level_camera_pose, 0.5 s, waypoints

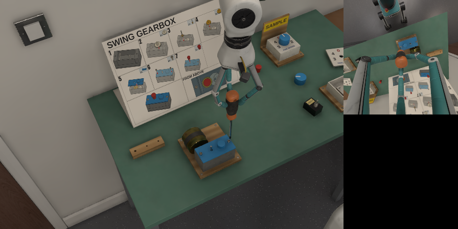R 102 796 654, -1 100 -1, -92 0 38, 25, tips 0 -21 198, 18 12 199, -11 8 197. Base. Camera 1055, -6 79 61, 100 7 0
R525699413499600499408500538025t500500500i500500500m500500500 B500500500

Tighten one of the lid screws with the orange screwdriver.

R525701413498600500408499538010t500526491i468475484m526484488
